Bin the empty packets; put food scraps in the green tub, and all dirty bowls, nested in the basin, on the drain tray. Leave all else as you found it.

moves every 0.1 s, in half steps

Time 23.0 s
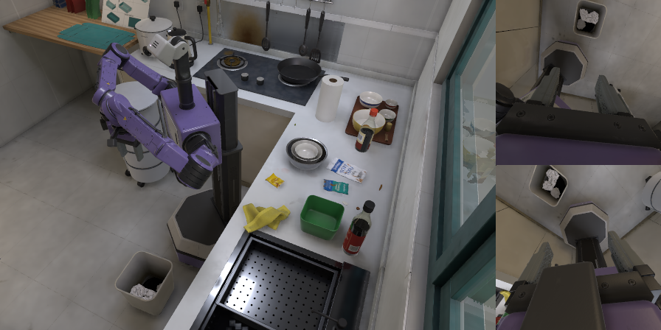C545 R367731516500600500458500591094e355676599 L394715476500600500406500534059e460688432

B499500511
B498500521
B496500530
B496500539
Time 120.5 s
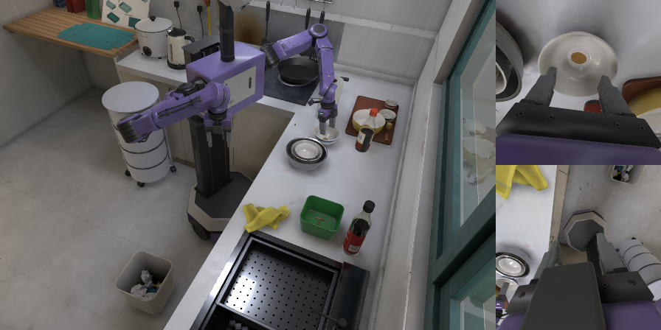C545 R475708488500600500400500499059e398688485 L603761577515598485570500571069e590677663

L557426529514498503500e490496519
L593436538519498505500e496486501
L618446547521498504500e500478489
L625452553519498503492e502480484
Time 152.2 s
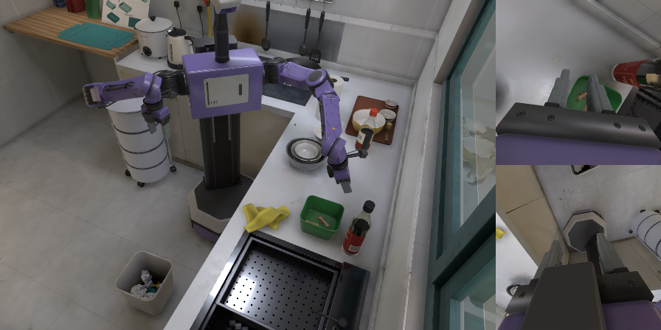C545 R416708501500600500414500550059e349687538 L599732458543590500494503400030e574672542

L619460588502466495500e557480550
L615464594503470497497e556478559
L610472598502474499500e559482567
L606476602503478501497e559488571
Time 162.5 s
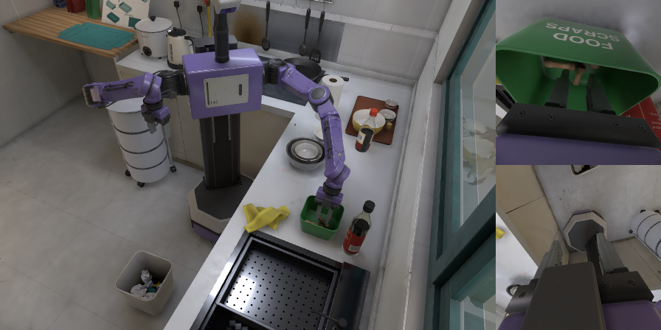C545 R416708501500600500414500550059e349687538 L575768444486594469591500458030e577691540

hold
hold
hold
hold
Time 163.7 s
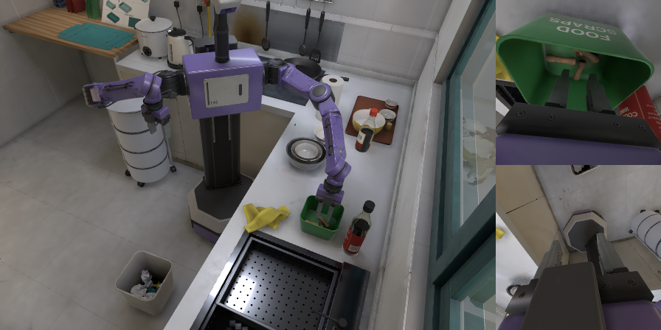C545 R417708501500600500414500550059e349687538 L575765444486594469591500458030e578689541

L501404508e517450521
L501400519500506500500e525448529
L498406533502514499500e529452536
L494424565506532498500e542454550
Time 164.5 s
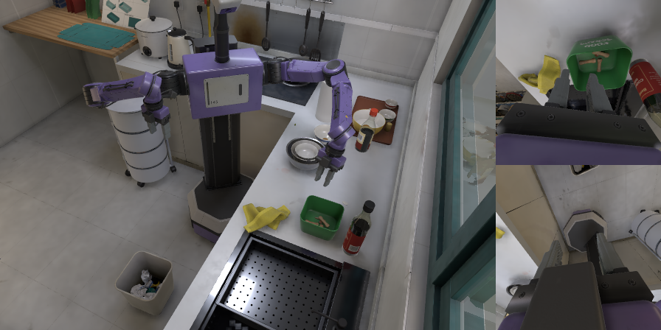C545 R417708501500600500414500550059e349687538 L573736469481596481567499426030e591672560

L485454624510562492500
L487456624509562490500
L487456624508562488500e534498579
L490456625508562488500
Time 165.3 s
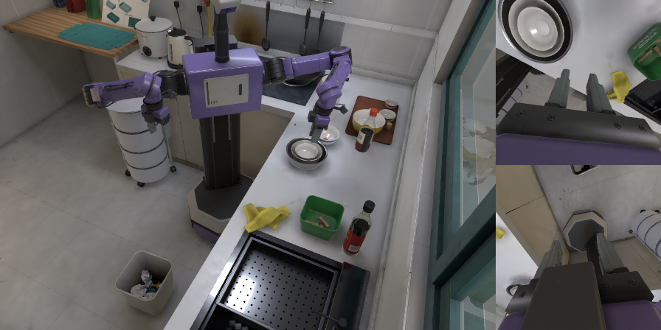C545 R416708501500600500414500550059e349687538 L569718514490599499496499400030e603671590

L490456620501562487500
L490456616499560487500
L492458609499556487500
L493466589501546491500
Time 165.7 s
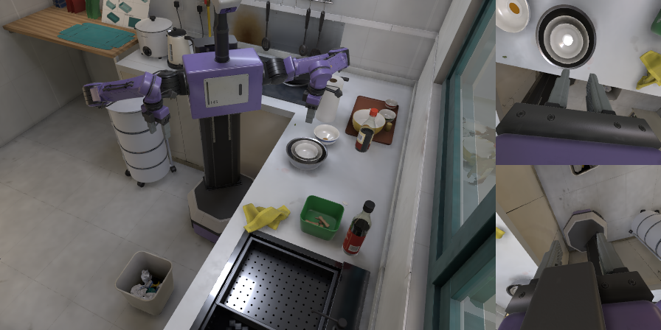C545 R416708501500600500414500550059e349687538 L567711532497600499464498407030e605678604

L494476567501534493500
L497488536501520497500
L500496515
hold
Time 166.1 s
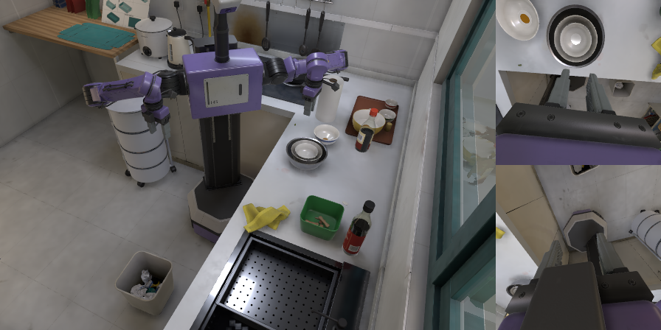C545 R416708501500600500414500550059e349687538 L566708541500600499450499414030e606683609

hold
hold
B500500502
B500500508
B500500516
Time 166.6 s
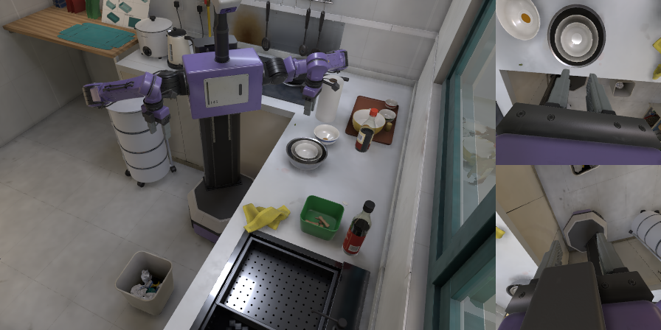C545 R417708501500600500413500550059e350687537 L567708541500600500450500413030e606683610

L500500500 B500500525
B500500534
R502500499 L501500502 B500500542
B500500549
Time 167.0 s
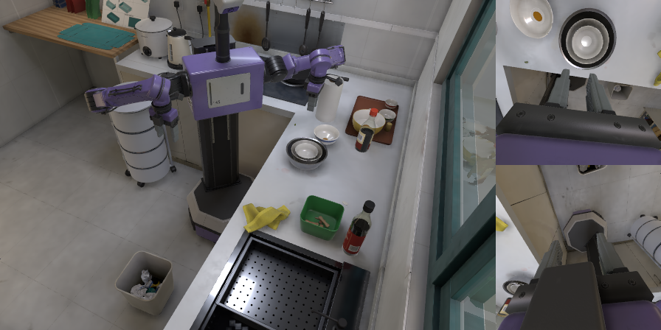C545 R427708496500600500409500542059e356687526 L572708551500600500459500409030e604683622

B500500556
R503500501 L501500502 B500500563
B500500568
B500500573
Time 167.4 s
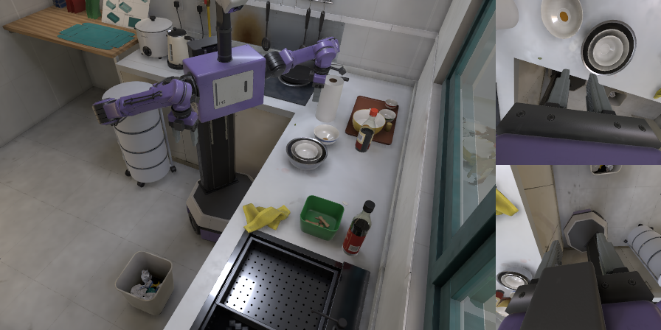C545 R446708490500600500403500525059e371687507 L579708570500600500475500403030e598683646

B500500577
B500500581
B500500584
L501500502 B500500586
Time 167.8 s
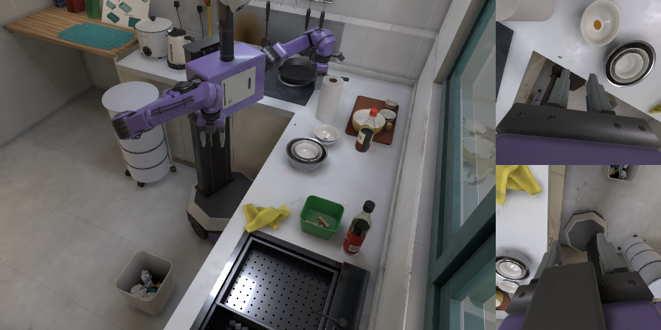C545 R469708488500600500400500505059e396687487 L583708592500600500495500400030e584683674

B500500586
B500500586
R500498500 B500500585
B500500583
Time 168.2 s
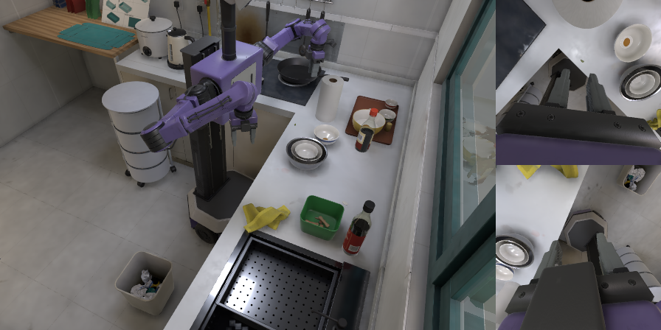C545 R501708492500600500403500477059e426687472 L581708624500600500523500403030e563683700

B500500580
B500500577
B500500572
B500500567
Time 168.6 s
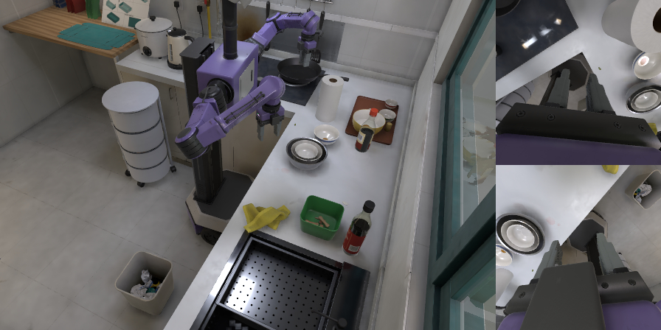C545 R524708501500600500410500456059e457687465 L573708649500600500545500410030e538683719

L499498498 B500500561
B500500555
B500500547
R499500498 B500500539
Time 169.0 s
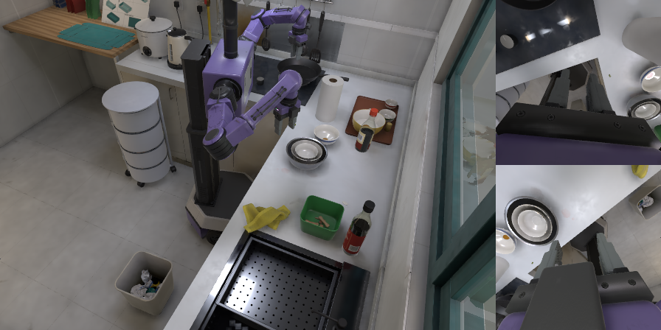C545 R540708512500600500419500442059e479687465 L564708665500600500559500419030e518683728

B500500531
L501500497 B500500523
R497500499 B500500515
hold
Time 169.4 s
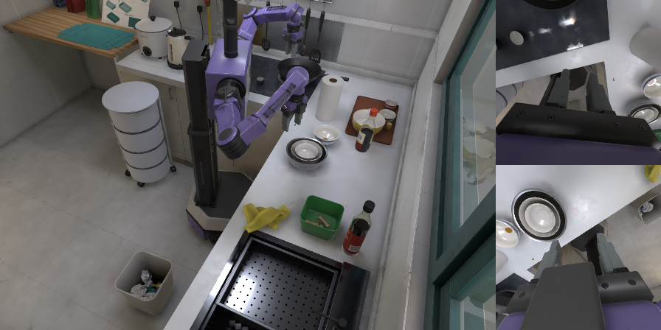C545 R546708517500600500423500436059e489687466 L559708671500600500564500423030e509683731

hold
R499500498
hold
hold
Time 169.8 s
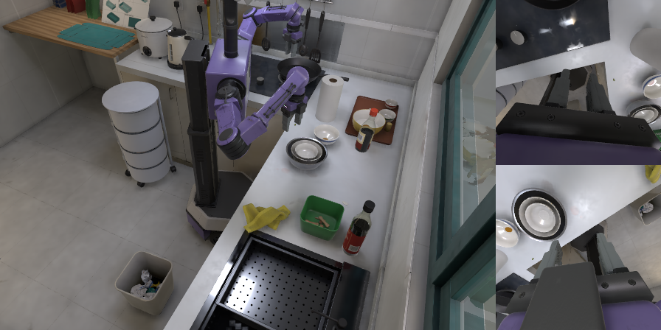C545 R546708517500600500423500436059e489687466 L559708671500600500564500424030e508683731

hold
R504514522500506500500
R510528548500514500500
R520550582500522500500
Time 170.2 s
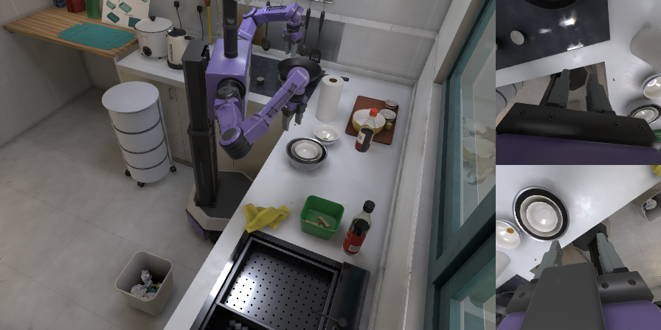C545 R547711522500600500420500440059e491687466 L559708671500600500564500423030e508683731

R526564608500528500495
R528574624502534499500
R530576628502536499493e625526543
R528576629502536499500e628536556
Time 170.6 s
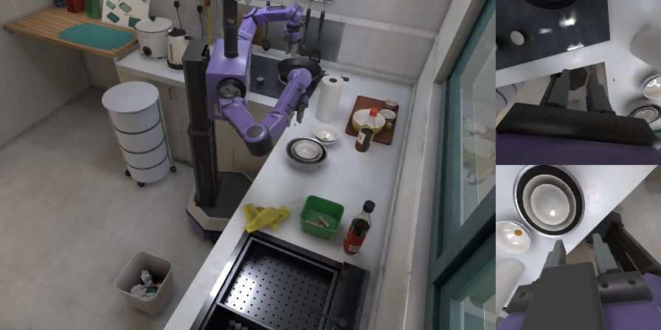C545 R552723541500600499411499455047e510688471 L559708671500600500564500423030e509683731

R529576631502536499494e625544570
R531576630502536499500e617548582
R531578630502536499494e606556593
R531578630502536499500
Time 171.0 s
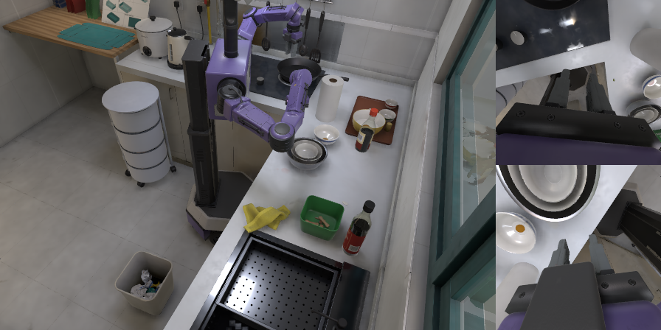C545 R558739567499600499402499479035e533696486 L559708671500600500564500423030e508683731

R529578631501536497500
R531578630501536497500
R531576630503536497500
R530576628503534497500e539564618
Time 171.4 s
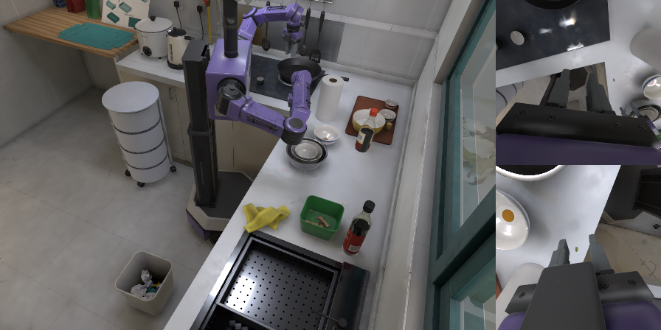C545 R563751588499600499400499499035e547706507 L559708671500600500564500423030e509683731

R529572622501534497500
R523560601502528499500
R517544575502522499500
R510526541
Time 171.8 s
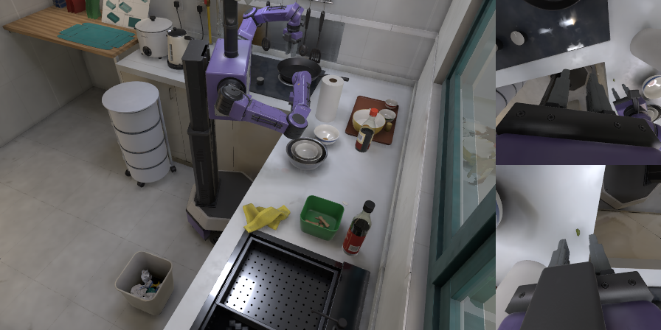C545 R567764609499600500402499519035e551715526 L559708671500600500564500423030e508683731

hold
hold
hold
hold
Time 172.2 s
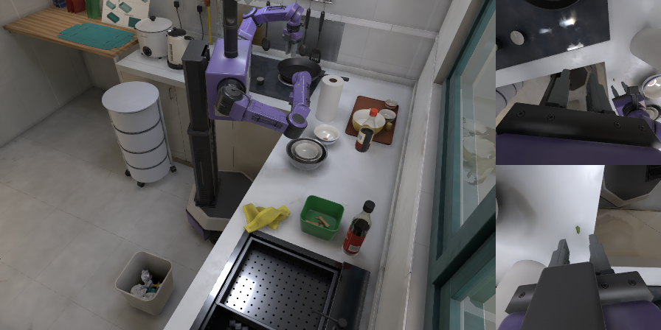C545 R567764610500600500402500519035e551716528 L559708671500600500564500423030e508683731

R500520500
R500542500
R500556500
R502554499
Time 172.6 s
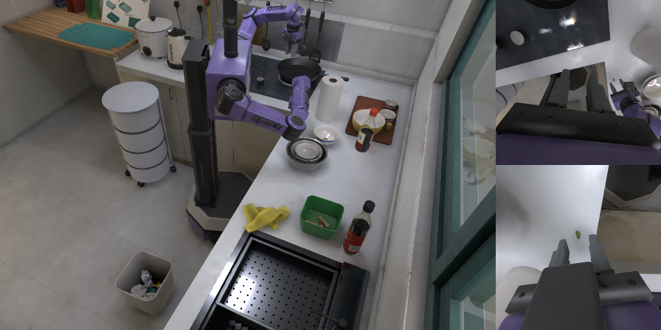C545 R567772610500600500402500519035e549719528 L559708671500600500564500424030e508683731

R500548500
R500538500
R498524501
hold
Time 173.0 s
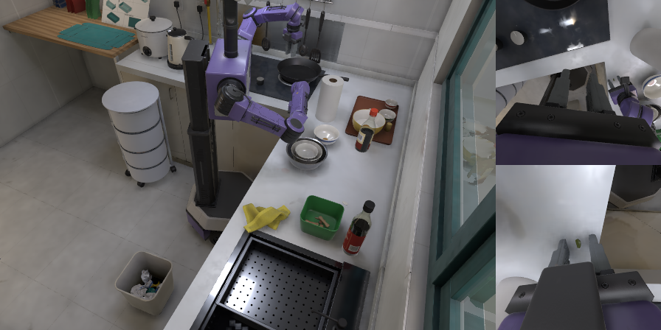C545 R567778610500600500402500519035e548722528 L559708671500600500564500423030e508683731

R500502500
R500502500500500500472
hold
hold
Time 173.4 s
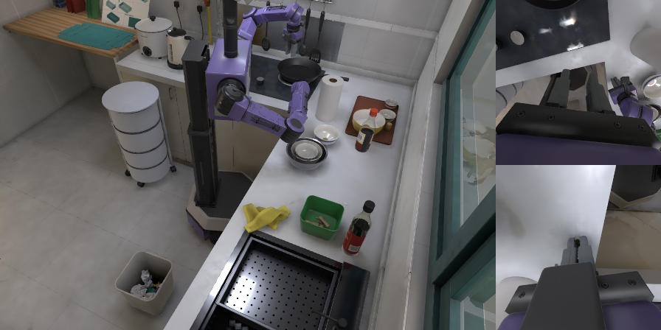C545 R568778610500600500402500520007e548722528 L559708671500600500564500423030e508683731

R500502500500500500497
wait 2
R500492500
R500478500
R500456500
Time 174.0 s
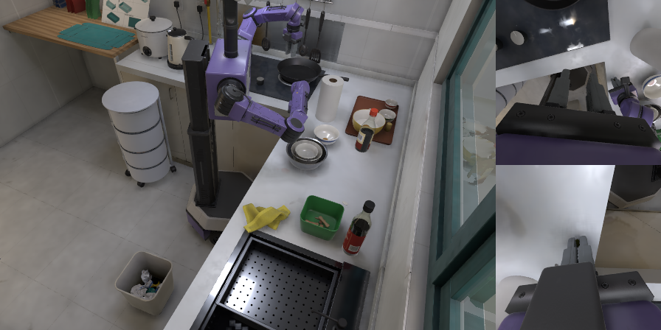C545 R568777610500600500402500520007e548721528 L559708671500600500564500423030e508683731

R500438500
R497434499e510472498
R500442500
R500462500
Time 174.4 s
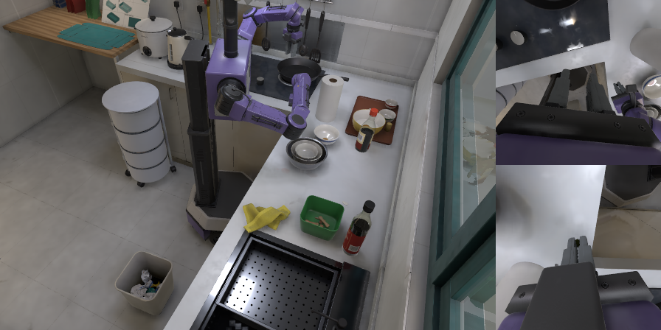C545 R567766610500600500402500520007e550716528 L559708671500600500564500424030e508683731

R500480500
hold
hold
hold
R501484480
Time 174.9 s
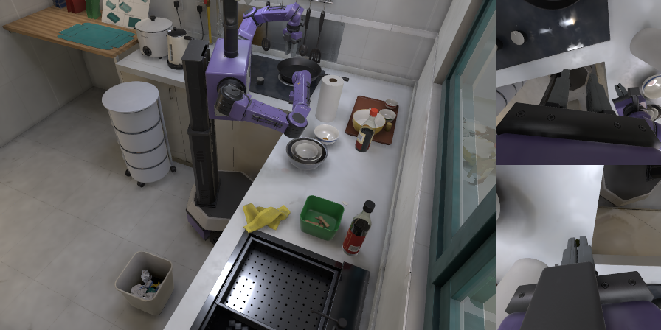C545 R567763610500600500402500520007e551715528 L559708671500600500564500423030e508683731

R502466456500498500500
R506444422500496500500
R505434399500494500500
R506428379500494500500
